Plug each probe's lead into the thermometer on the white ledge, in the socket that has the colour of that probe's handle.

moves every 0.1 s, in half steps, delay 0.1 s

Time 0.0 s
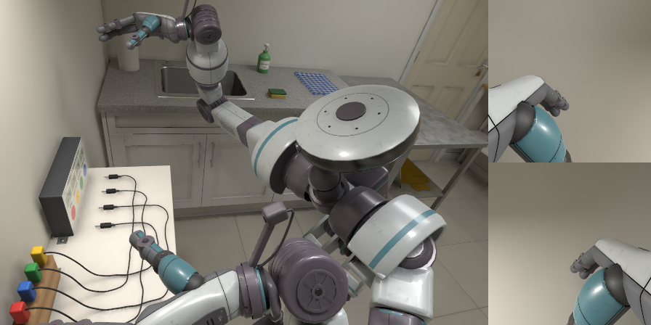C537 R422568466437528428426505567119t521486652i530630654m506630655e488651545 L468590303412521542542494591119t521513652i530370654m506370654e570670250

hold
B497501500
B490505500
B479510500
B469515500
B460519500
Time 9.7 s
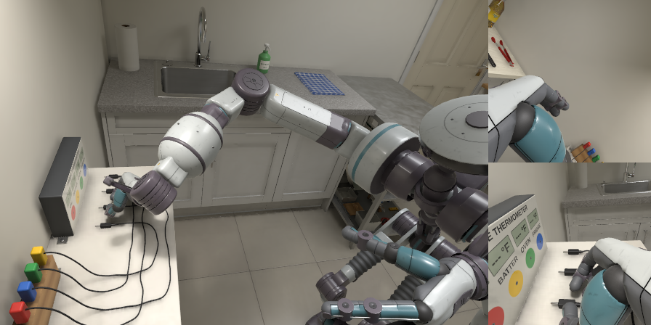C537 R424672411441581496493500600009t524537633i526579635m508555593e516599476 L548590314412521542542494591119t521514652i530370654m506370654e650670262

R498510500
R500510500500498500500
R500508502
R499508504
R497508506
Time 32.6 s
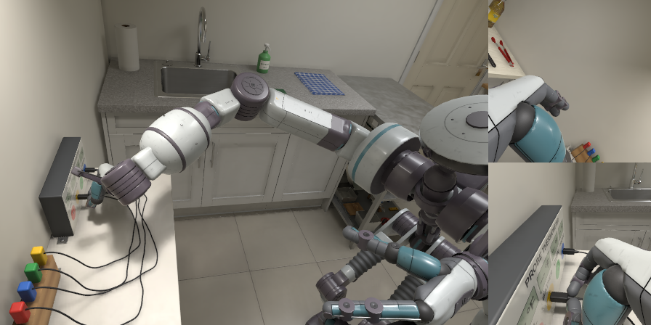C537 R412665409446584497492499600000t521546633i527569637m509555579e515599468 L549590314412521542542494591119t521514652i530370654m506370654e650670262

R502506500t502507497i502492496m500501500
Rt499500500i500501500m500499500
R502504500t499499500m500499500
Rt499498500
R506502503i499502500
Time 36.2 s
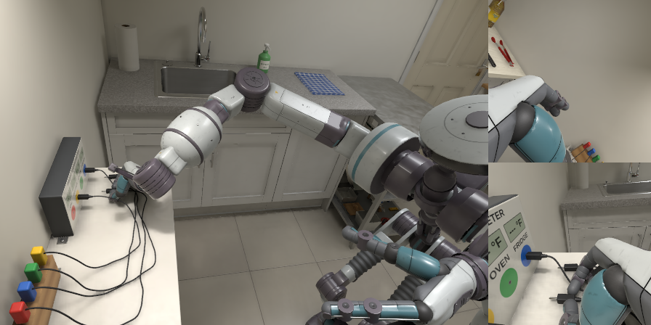C537 R420675428441581496492499600000t525542634i527571636m509554592e518603490 L548590314412521542542494591119t521514652i530370654m506370654e650670262

Rt501516492i503485491m500499496
hold
Rt502516492i503485491m500500496
Rt502517492i503484491m500500496
Rt502515493i503485492m500500496
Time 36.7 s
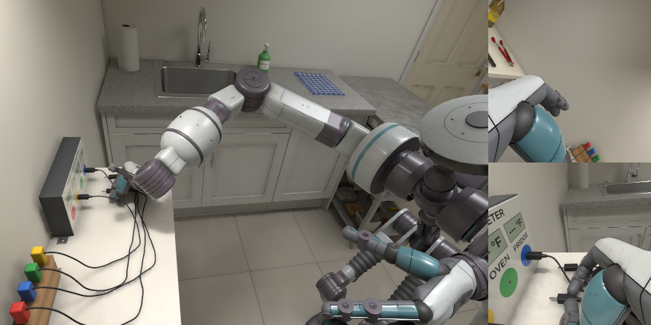C537 R420676428441581496492499600000t525544633i529570635m509554587e518603490 L548590314412521542542494591119t521514652i530370654m506370654e650670262

Rt501511495i500488494m500500496
Rt500507497i496492496m500500496
Rt501509496i495492496m500500496
Rt501510495i499489494m500500497
Rt502513494i502487493m500501498
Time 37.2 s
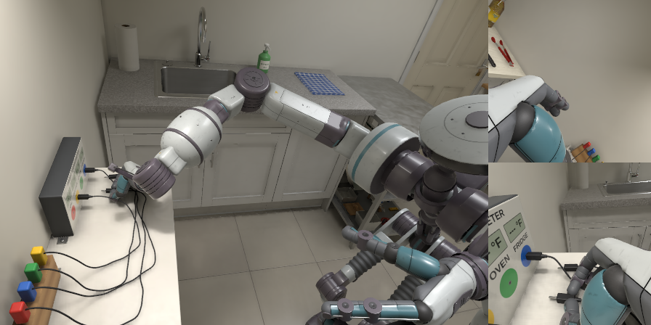C537 R420675428441581496492499600000t524543633i528570636m509554581e518603490 L548590314412521542542494591119t521514652i530370654m506370654e650670262

R500500500t502515493i503485491m500502498
R500486498t503517492i504483490
R501466494t503516492i504484490
R502442488t502512495i502488493m500501499
R503432482500500498500t502508496i502491495
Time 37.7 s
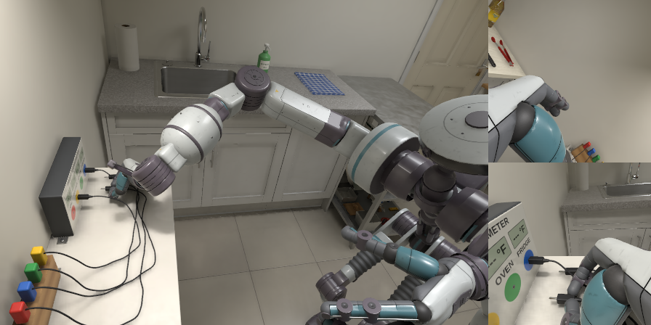C537 R420671428441581496492499600000t523543633i527570636m509556579e519601490 L548591314412521542542494591119t521514652i530370654m506370654e650670262

R507440465e499480478
R508456447500498498500
R508480434t502510496i502490495
R509494427t502509497i502491496
R509502425502500498500
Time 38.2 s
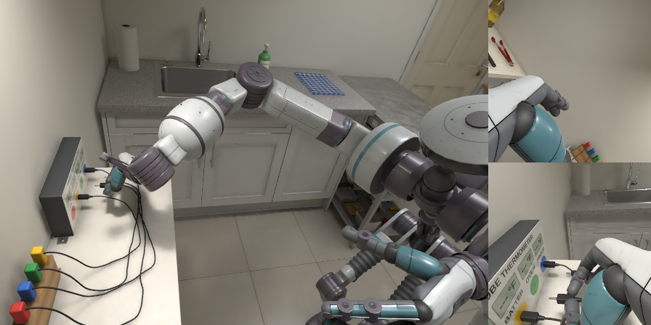C537 R422659415442582495491499600000t523543633i527570636m509556578e519596483 L548590314412521542542494591119t521514652i530370654m506370654e650670262

R505504426i501491495
R494512432
R482522443
R476524460
R477522476500498500500t502510496i502490495
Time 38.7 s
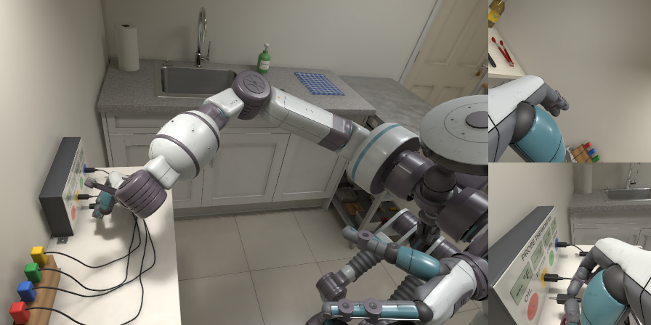C537 R421662398443582496491498600000t523543633i527570636m509556578e516597465 L548591314412521542542494591119t521514652i530370654m506370654e650670262

R487512490t502509496i502491495
hold
hold
R500498500
hold
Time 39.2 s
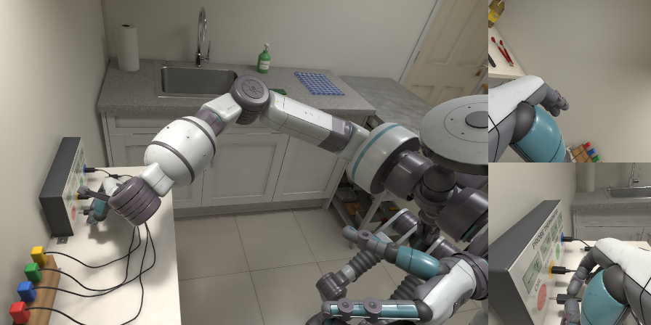C537 R418665396443582496490498600000t523543633i527570636m509556578e515599460 L548590314412521542542494591119t521514652i530370654m506370654e650670262

hold
R496500499500502500500
R490498499500504502500
R486498496
R486500496
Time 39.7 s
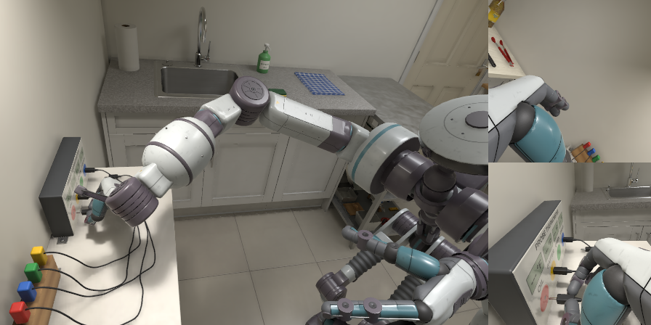C537 R417664395442582497492498600000t523543633i527570636m509556578e515599459 L548590314412521542542494591119t521514652i530370654m506370654e650670262

R488500498
R488500498
hold
Rt503510495i502490494
Rt503512495i502488493
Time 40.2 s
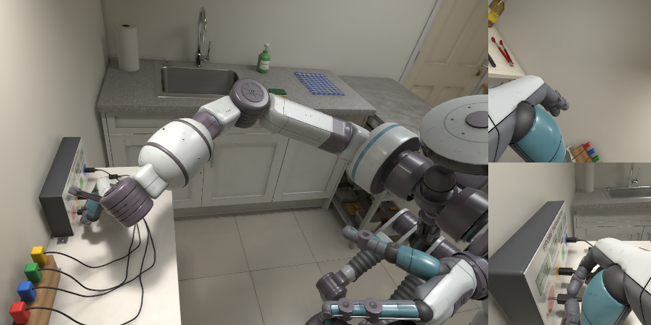C537 R415664395442582497492498600000t523543633i527570636m509556578e515600457 L548590315412521542542494591119t521514652i530370654m506370654e650670262

Rt503514494i502486492
Rt503515493i502485491
Rt504517492i504483490
Rt504518491i504482489
hold
Rt505520489i505480487m500499501
R494502499t506525485i506476483e496512499
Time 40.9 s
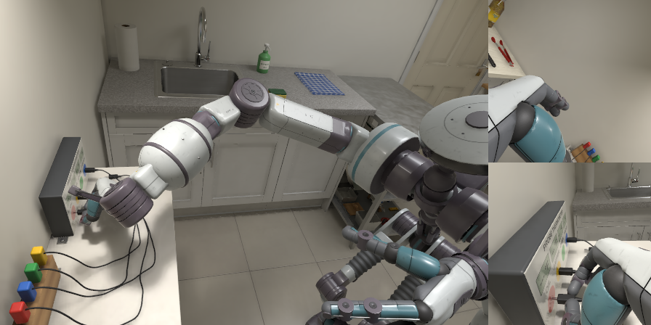C537 R414664395442582497492498600000t523544633i527570636m509556578e514599457 L548590314412521542542494591119t521514652i530370654m506370654e650670262

R490502499t506526485i506475483e494520499
R490502499i506475482e494520499
R492502499t504520489i504480487e496514499
Rt502507497i502493496e498510502
Rt501500500i499500500
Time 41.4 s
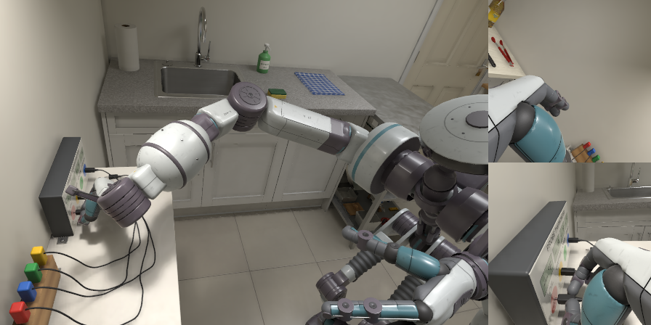C537 R413664395442582497492498600000t522544633i528570636m509555579e514603457 L548590314412521542542494591119t521514652i530370654m506370654e650670262

Rt500499500i499501500
Rt500498500i499501500
Ri500501500
Rt501497500i500503500
Rt501496500i500504500
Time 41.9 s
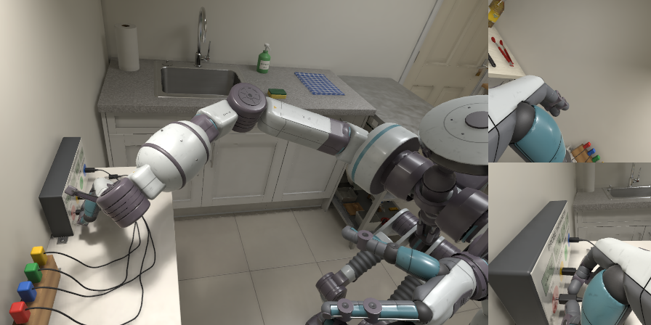C537 R413664394442582497492498600002t522542633i527572637m509555579e513604457 L548591314412521542542494591119t521514652i530370654m506370654e650670262

hold
Rt501499500i500502499m500499506
R502500500t501502500m500500507
R516504502m500500507
R527506506m499500507
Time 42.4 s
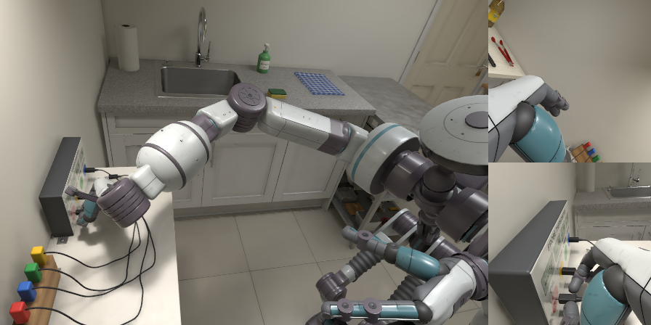C537 R413664394442582497492498600005t524540633i527576636m509555585e513604457 L548591314412521542542494591119t521514652i530370654m506370654e650670262

R521504505m499500506
Ri500499500m500499505
R500500500m500500503
Rt500501501i500498500
Rt500504500i500495500
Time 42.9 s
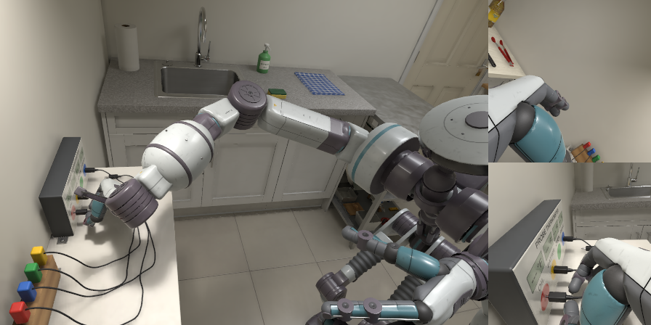C537 R417665395442582497492498600004t524541633i527576636m509554592e514603460 L548591314412521542542494591119t521514652i530370654m506370654e650670262

Rt500505500i500495500
Ri500495500
Rt501504500i501495500
Rt501499500i501495500
Rt501504498i501495497
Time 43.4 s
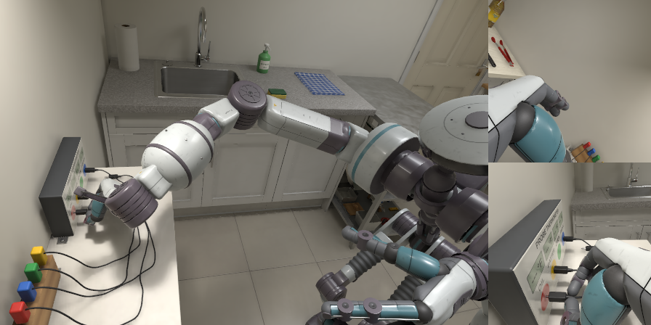C537 R417665395442582497492498600000t524545634i527569636m508554592e514603460 L548590314412521542542494591119t521514652i530370654m506370654e650670262

Rt502515492i503485491m500500497
Rt504525486i505478485m500499496
Rt504527484i505476483
Rt504526484m500500496
R494500499t504522487i505479486m500500496
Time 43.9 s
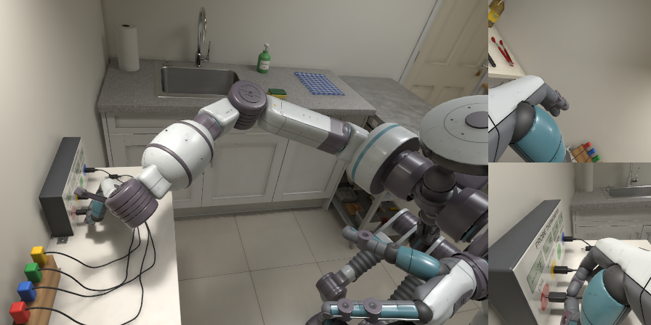C537 R417665395442582497492498600000t524545634i527569637m508554589e514603460 L548590314412521542542494591119t521514652i530370654m506370654e650670262

R488502496t503518490i504482489m500500496
R483502493m500500496
R479502493t504520489i505480487m500500496
R477504492t505522487i505478485m500500496
R479504493t506525485i506475483m500500496
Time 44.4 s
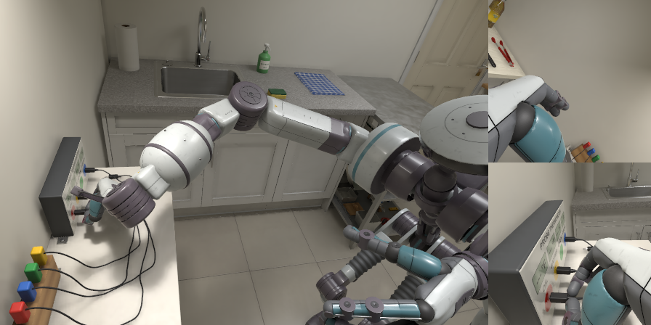C537 R415665395442582497492498600000t522546634i527569637m509554582e514603458 L549590315412521542542494591119t521514652i530370654m506370654e650670262

R482504495t507527483i506473480m500501497
hold
R486506498m500502499
R492506499
hold
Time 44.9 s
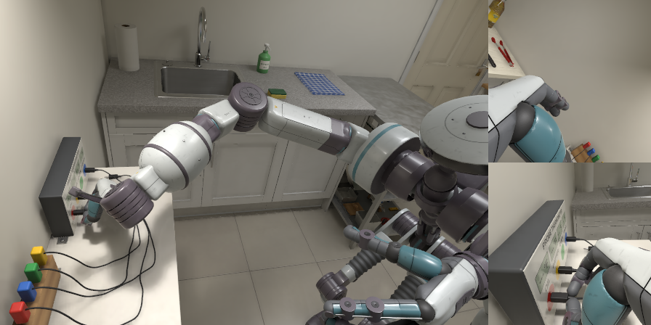C537 R415665394442581497493498600000t521546634i527570637m509556579e514604457 L549590315412521542542494591119t521514652i530370654m506370654e650670262

R492504499
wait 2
R496504497
R500504500t505521488i504479486
R502504500t501508496i501492496
R502504500t499500500i499500500
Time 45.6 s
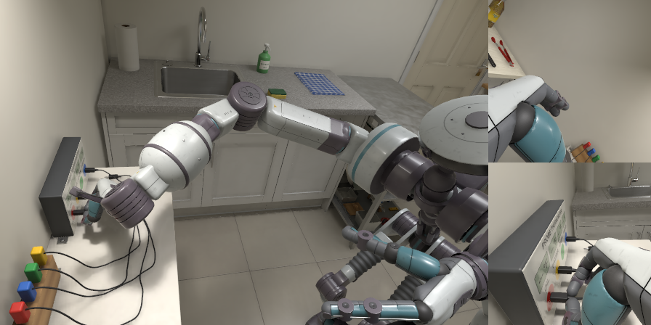C537 R415665395442581497492498600000t522546634i528569637m509556578e514603458 L548590314412521542542494591119t521514652i530370654m506370654e650670262

R504504501t499499500i499501500
R504502501i500502500
R506500501t500498500i500502500
R510496501t500496500i500504500
R521484511t501494500i499507499m500499506
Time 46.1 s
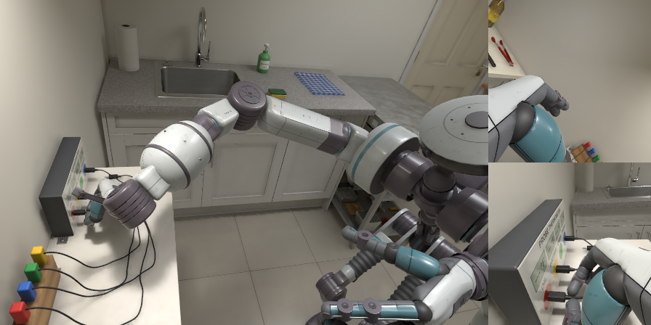C537 R416665395442582497492498600000t521544634i527571637m509556578e514603459 L548591314412521542542494591119t521514652i530370654m506370654e650670262

R529470525t502492499i499508498m500498509
R529468549498498500500m500499510
R522478570t502497499m500499508
R511490587m500500506
R503498589
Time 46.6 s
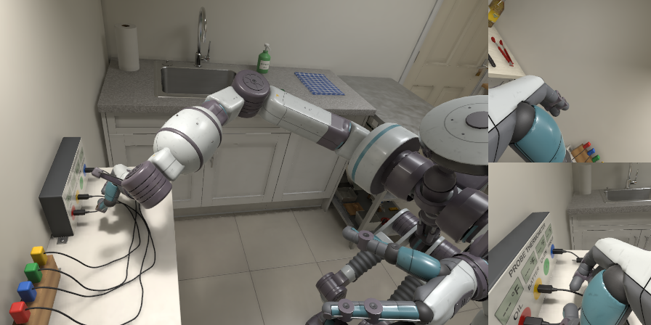C537 R423659406442581496491499600010t523536633i526580635m509554590e516599472 L548590314412521542542494590119t521514652i530370654m506370654e650670262

R501502587500500500500e517510586
R501500587e518516584
R503500589500498500500e522512582
R503500587
R501508585
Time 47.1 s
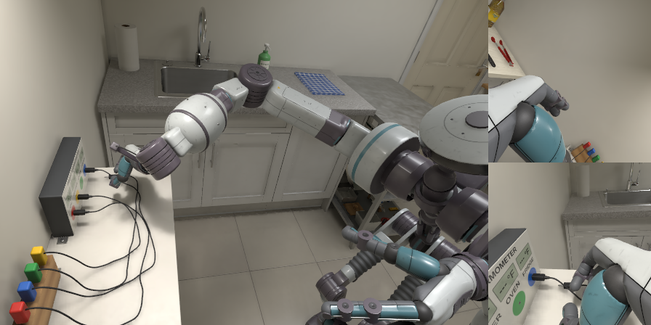C537 R423659430442581495490499599010t524536633i526580635m509554592e521601495 L548591314412521542542494590119t521514652i530370654m506370654e650670262

R498514581498500502500
R496526564
R495528544
R497518522
hold
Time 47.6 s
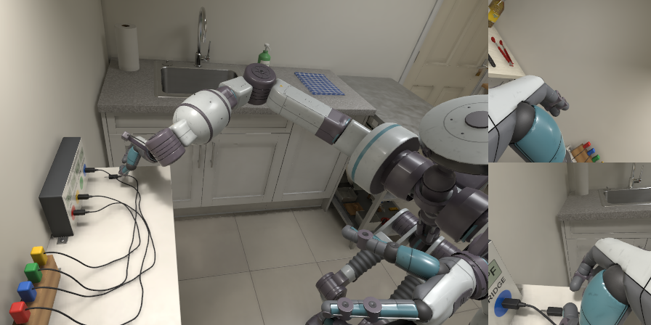C537 R423664447442581494490500599010t524536633i526580635m509554592e526605510 L548590315412521542542494591119t521514652i530370654m506370654e650670262

hold
hold
R488516496
R479532495
R473542492
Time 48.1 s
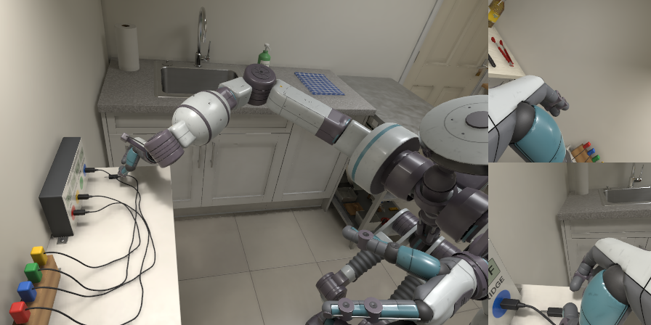C537 R421666447441581494490500599010t524536633i526580635m509554592e526605510 L548590315412521542542494591119t521514652i530370654m506370654e650670262

R475542494
R481536495500498500500
R488528496
R494516497
hold
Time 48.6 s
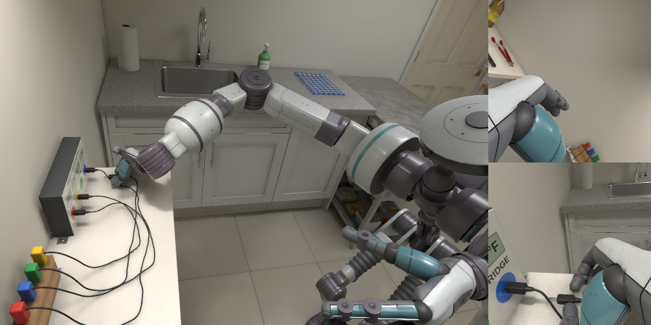C537 R416676445442581493489500599010t524536633i526580635m509554592e523608505 L548590314412521542542494591119t521514652i530370654m506370654e650670262

Rt500500501
R500502502t500502501i500498500
Rt500505500i501495500
hold
Ri500495500
